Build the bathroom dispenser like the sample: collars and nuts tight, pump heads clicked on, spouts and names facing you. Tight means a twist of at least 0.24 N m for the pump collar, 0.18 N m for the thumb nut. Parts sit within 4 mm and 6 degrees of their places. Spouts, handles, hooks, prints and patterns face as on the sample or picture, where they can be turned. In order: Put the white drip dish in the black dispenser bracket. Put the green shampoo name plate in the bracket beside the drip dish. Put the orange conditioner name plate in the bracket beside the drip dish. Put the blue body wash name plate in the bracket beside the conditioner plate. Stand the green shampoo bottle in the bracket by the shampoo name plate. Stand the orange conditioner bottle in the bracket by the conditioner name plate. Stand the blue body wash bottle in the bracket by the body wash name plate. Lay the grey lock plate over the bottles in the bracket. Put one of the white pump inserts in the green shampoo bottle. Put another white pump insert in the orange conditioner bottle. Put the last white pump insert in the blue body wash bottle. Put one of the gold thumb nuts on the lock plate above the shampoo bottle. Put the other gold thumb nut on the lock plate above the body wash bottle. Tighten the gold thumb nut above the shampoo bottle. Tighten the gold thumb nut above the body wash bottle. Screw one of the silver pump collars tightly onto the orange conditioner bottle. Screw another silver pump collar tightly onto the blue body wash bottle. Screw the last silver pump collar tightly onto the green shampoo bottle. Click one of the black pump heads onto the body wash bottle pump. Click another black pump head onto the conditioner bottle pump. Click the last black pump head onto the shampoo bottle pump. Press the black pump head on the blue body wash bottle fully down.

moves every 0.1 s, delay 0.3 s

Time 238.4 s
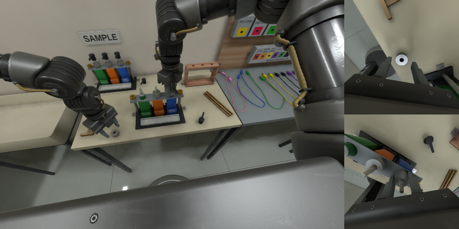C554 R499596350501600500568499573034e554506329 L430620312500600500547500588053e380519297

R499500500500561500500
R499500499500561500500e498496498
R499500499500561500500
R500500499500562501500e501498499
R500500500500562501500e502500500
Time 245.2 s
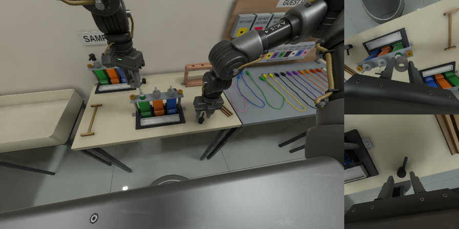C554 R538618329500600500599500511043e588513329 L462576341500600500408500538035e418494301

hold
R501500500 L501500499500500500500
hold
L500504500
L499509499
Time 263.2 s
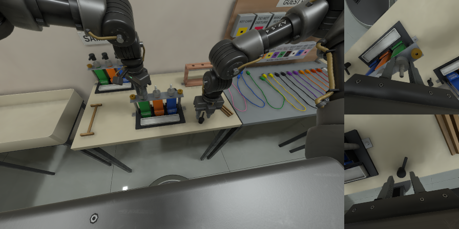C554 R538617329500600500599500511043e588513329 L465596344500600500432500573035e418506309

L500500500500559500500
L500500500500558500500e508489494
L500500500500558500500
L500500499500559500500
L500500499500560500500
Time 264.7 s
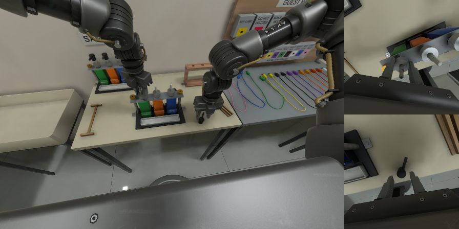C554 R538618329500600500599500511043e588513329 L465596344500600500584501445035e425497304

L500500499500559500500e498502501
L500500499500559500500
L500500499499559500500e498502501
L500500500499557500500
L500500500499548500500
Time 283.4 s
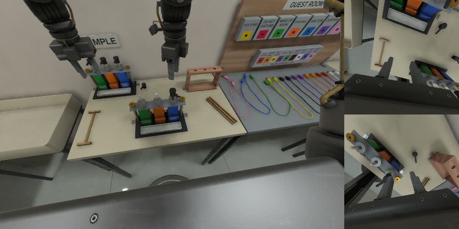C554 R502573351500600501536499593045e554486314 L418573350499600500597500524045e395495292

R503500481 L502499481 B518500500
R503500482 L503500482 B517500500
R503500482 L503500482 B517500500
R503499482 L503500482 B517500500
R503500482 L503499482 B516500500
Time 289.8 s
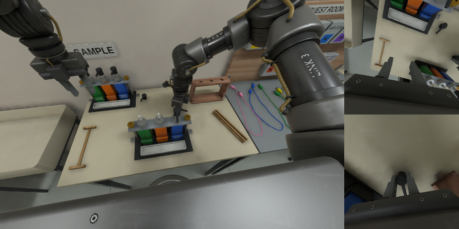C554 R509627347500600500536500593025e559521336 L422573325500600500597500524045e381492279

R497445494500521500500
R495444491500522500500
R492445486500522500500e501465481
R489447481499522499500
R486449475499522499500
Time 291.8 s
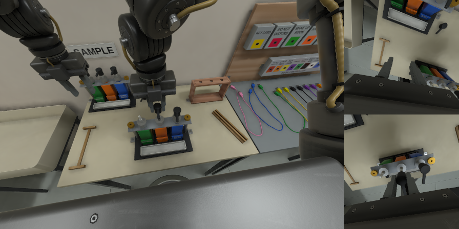C554 R488577309500600500599500516025e548490317 L422573325500600500597500524045e381492279

R500514501
R500513501
R500512500
R500511499
R500513499
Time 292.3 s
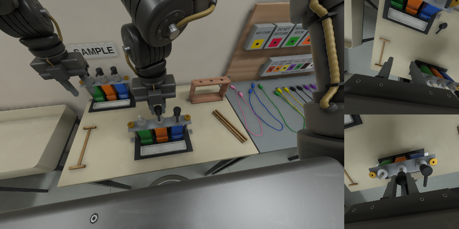C554 R488581310500600500599500516025e547492318 L422573325500600500597500524045e381492279

R500515500
R500516501
R501518500
R501518500499500500500
hold
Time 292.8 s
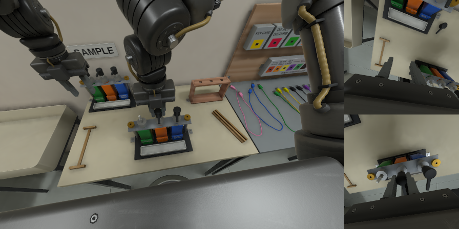C554 R488584310500600501599500515025e546494320 L422573325499600500597500524045e381493280

hold
hold
R501510500
R501506500
R501502500
R501499500
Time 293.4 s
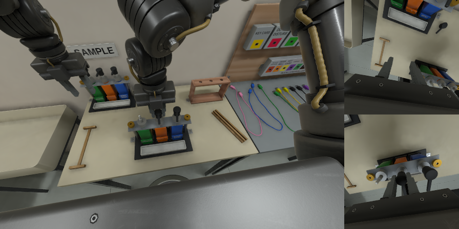C554 R488585310500600501599500515025e546495321 L422573325499600500597500524045e381493280

hold
R500499500
hold
hold
hold
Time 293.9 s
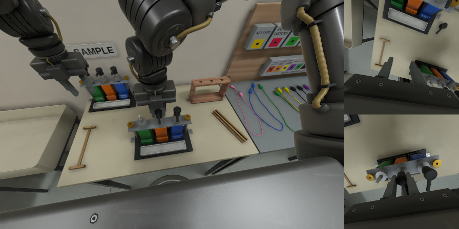C554 R488585310500600500599500515025e547495321 L422573325500600500597500524045e381492279

R500499500500500500510
hold
hold
hold
hold
hold
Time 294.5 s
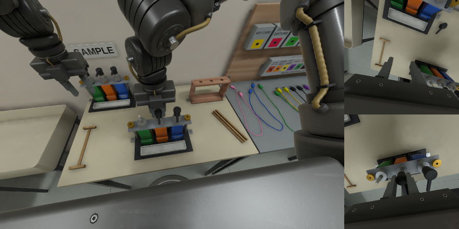C554 R488585310500600500599500515032e546495321 L422573325500600500597500524045e381492279

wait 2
R501489499 L506504507501500500500e508498504
R504478500 L513508517503500501500e514499512
R521473502 L522517528505500501500e522504523
R541477505 L529523536506500502500
R557483507e559488495 L532530541507500502500
R561488508e562492494 L534532543507500502500
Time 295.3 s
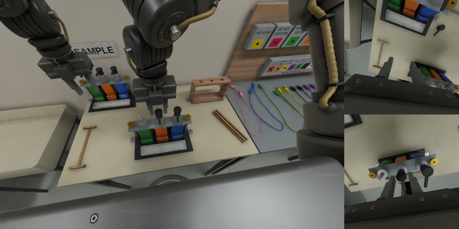C554 R489579310500600500599500516035e548492319 L425574329499600502597500524045e384492281

R557492507e558496493 L533532542508500501500
R549494505e551501493 L531533541508500501500
R537498504e538503494 L530533541508500501500
R526501503 L530535541508500502500
R514503502 L530536540508500502500
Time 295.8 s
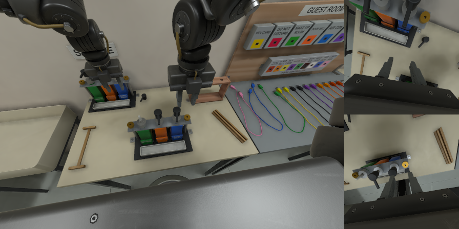C554 R514573313499600500599501515035e573488316 L439589348496599513597501525045e398499297

L529537538508500502500
L525537532507500501500
L519535526507500501500
L512530517
L506523509504500501500
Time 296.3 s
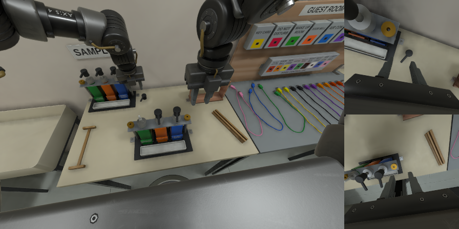C554 R523573314500600500599500515035e585489315 L453605367493597524597501525045e415511310

L502513503
hold
L499500499
hold
hold
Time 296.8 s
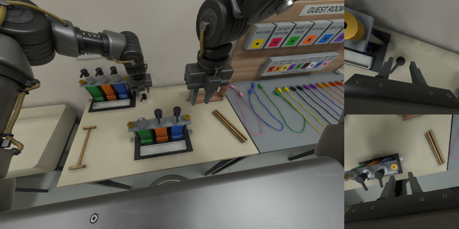C554 R523573314500600500599500515035e585489315 L458617373492595530597500525045e423522316

L499510500500501499500
L499519499
L499525499
L500521499
L500513500
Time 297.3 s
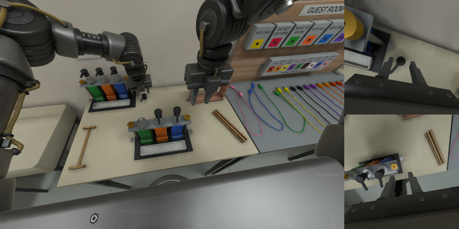C554 R523573314500600500599500515035e585489315 L458619373493595530597500524045e422522316

hold
hold
L500500499500500500473
hold
hold
hold
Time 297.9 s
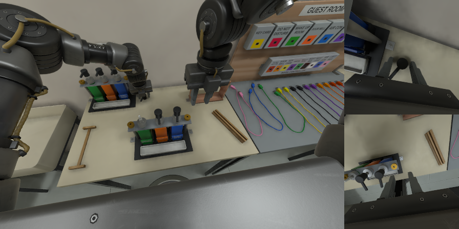C554 R523573314500600500599500515035e585489315 L457625372493595530597500524045e422528318

hold
hold
hold
L500499500500500500491
hold
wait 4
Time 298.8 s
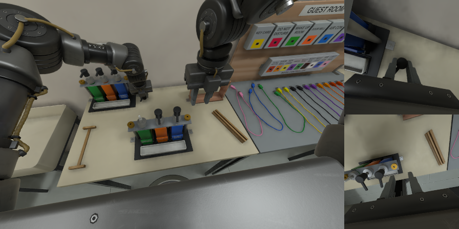C554 R523573314500600500599500515035e585489315 L458625372493595530597500524026e422528318

L501489497500499500500e502490498
L502478493500498500500e501480495
L504465482500496500500
L506459469499494500500
L508456460499492500500
L508457455499491500500
L509459453499491500500
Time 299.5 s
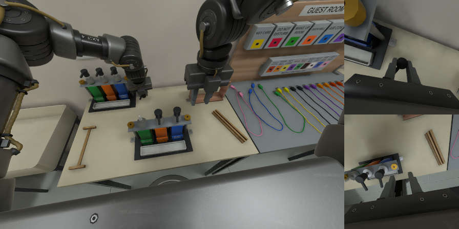C554 R523573314500600500599500515035e585489315 L459617368492595530596499527026e422522316

L509460452499492500500e502463481
L510461451499492500500
L510462450499492501500
L510462449499491501500e512457472
L510463449499491501500e514455468
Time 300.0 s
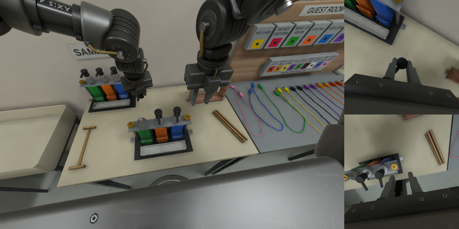C554 R523573314500600500599500515035e585489315 L463597347489595528592499540026e420505308

L511464448500491500500e513459467
L511467448500492500500e509468471
L510473450499492500500e509473474
L508481455499493500500e510479478
L506495468499495500500
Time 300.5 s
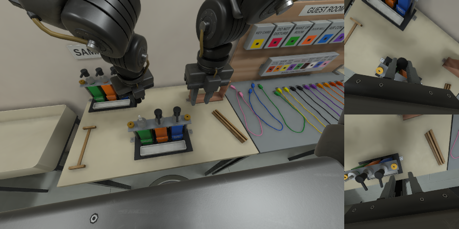C554 R523573314500600500599500515035e585489315 L467579323484595527585499552026e425486296

L504507482499497500500
L502510493
hold
hold
hold
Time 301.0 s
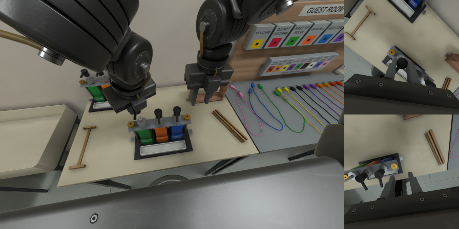C554 R523573314500600500599500515035e585489315 L470575308482595525580500559026e429478288

hold
hold
L501506500
L502511499
L501514498
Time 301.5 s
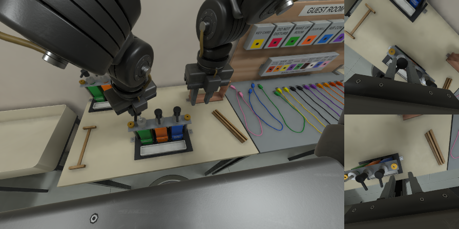C554 R523573314500600500599500515035e585489315 L471576307482595524580500560026e429479289

L501512499
L500512500
L500512500
L500513499
L500515500
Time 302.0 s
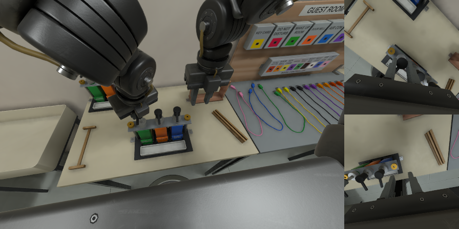C554 R523573314500600500599500515035e585489315 L471580307482595524580500559026e431481291

R500500501 L500515500
L500518499
hold
L500516500
hold
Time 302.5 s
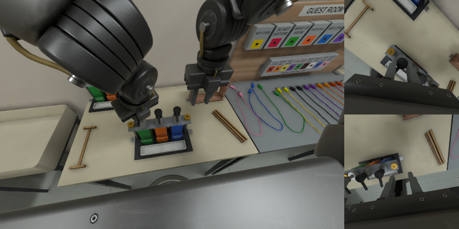C554 R523573314500600500599500515035e585489316 L471583308481595526580499560026e433483294

hold
L500510500498501499500
L500506500
L500503500
L500500500
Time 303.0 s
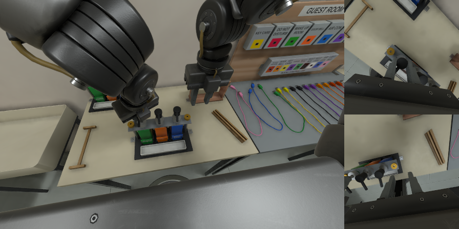C554 R523573314500600500599500515035e585489316 L471584308481594527580499560026e434484295

L500499499
hold
hold
hold
L501500500499500500510
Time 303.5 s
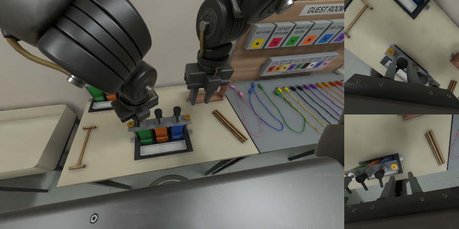C554 R523573314500600500599500515035e585489315 L471584307482595525581500559026e433483294

L500500500499500500509
hold
hold
hold
hold
L500488500
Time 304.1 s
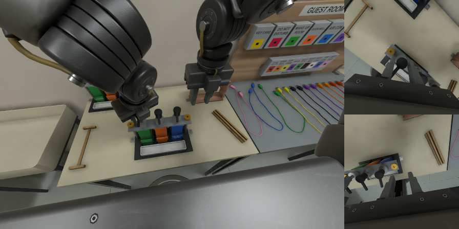C554 R523573314500600500599500515035e585489315 L471584307482595524581500559035e433484294

L498476499500500499508e489485483
L488464497496500497500e465481476
L473461494492500494515
L457467492489500491500
L448477491488500491507
L447486490488500492500
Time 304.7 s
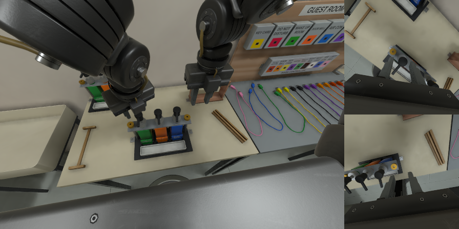C554 R523573314500600500599500515035e584489315 L468574306484596522581500559049e427479289

L452489491489500493500e439514474
L464495492492500495500
L476499495495500497500
L487502498497500499500
L495501500499499500503
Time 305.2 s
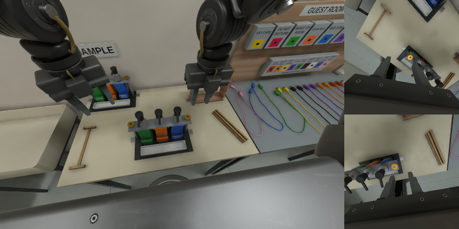C554 R523573314500600500599500515035e585489315 L446565302498600504581500559058e392482277

hold
L501500499500500500500
hold
L500500500
hold
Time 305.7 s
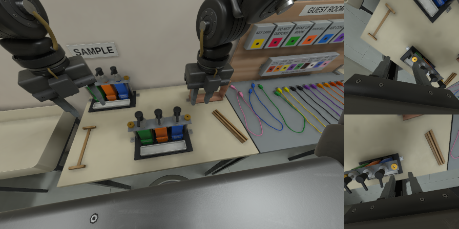C554 R523573314500600500599500515035e585489315 L441565301500600500580500560061e384485273

hold
hold
R491499499500503500500
R480499498500506500505
R464505497500509500500
R456512496500511500500
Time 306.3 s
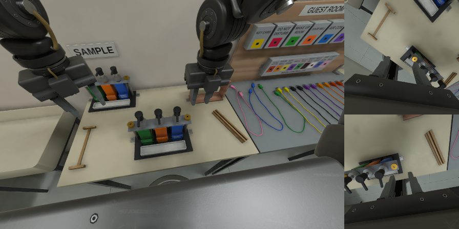C554 R523573314500600500599500515035e585489315 L441565301500600500581500559061e384485273

R460521497500510500500
R473526498500507500500
R487525499500504500500e480512510
R496521499
R500512500
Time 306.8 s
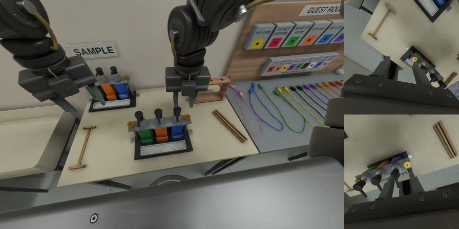C554 R508576313500600500600500502040e569490319 L441565301500600500581500559061e385485273

hold
R500500500
R500500500500500501483
hold
hold
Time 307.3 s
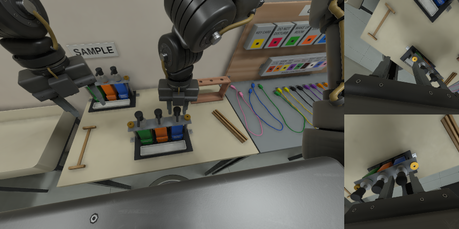C554 R505585312500600500600500498040e563494322 L441565301500600500581500559061e384485273

hold
hold
hold
R500499500500497500496
R500499500500494500500
R500500500500491500500
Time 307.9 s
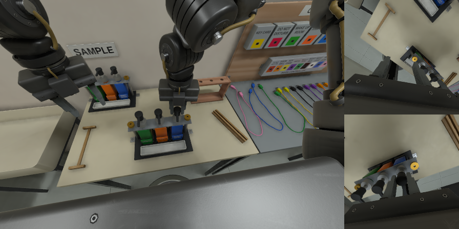C554 R505585312500600500600500498026e563495323 L441565301500600500581500559061e385485273

R500500499500491500500
R500500499500491500500
R500499500500492500500
R500500500500494500500
hold
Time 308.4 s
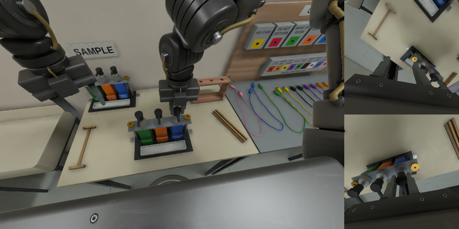C554 R505585312500600500600500509026e563495323 L441565301500600500581500559061e385485273

hold
R500500500500499500510
R500500500500499500509
hold
hold
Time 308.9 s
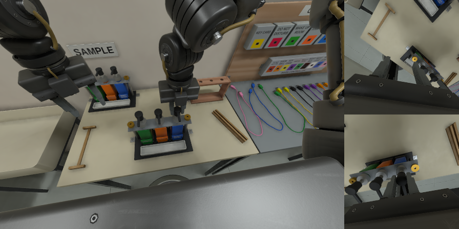C554 R505585312500600500599500515026e563495323 L441565301500600500581500559061e385485273

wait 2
R500491500
R502481500500500500505
R508469501
R518464501500501500509
R531466503e537480480
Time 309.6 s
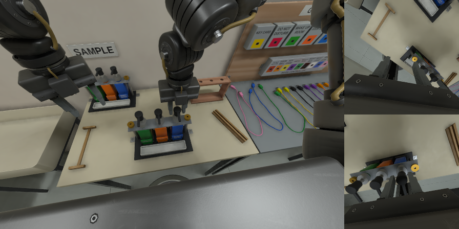C554 R505583312500600500599500516035e563494322 L441565301500600500581500559061e385485273

R542473505500500500507
R549481506
R551486506500500500504
R546491505e545499482
R540493504500500499500e536494477
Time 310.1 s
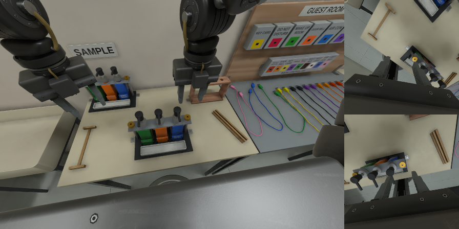C554 R517569314500600500599501515054e577486315 L441565301500600500581500559061e385485274

R529497503e525494481
R519500502
R509502501
R504501501500500500503
hold
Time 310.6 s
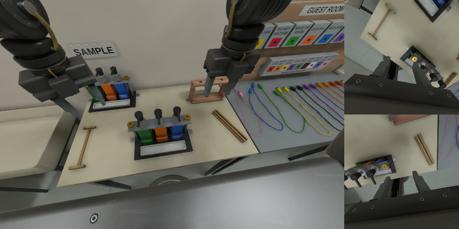C554 R536565316500600500599500515058e598485306 L441565301500600500581500559061e384485274

hold
hold
hold
hold
hold
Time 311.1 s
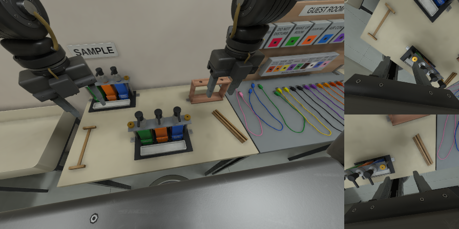C554 R538565316500600500599500515061e600486305 L441565301500600500581500559061e384485274

hold
hold
hold
hold
hold
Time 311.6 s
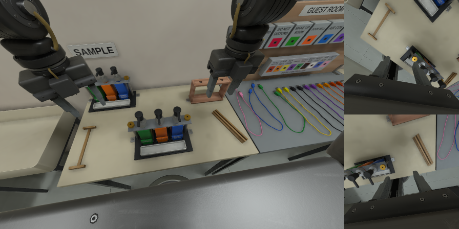C554 R538565316500600500599500515061e600486305 L441565301500600500581500559061e384485274

hold
hold
hold
hold
hold
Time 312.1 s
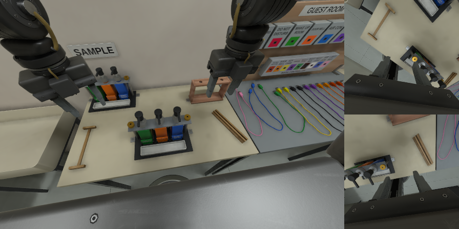C554 R538565316500600500599500515061e600486305 L441565301500600500581500559061e384485274

done
